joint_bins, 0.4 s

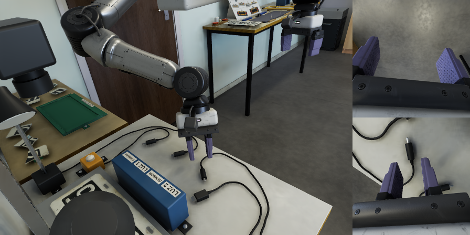R joints 25 69 -48 96 -135 63 -108, 467 -526 55, 28 -25 -93, -65 -76 0, 32. L joints 70 14 -84 96 70 -89 155, 478 -30 172, 3 -6 -100, -96 27 -5, 94. Torso joints 403. Camera 770 -836 434, -66 54 -53, 69 72 -12

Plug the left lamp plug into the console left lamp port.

132 115 125 101 134 120 109 88 128 128 128 128 128 128 128 255 128
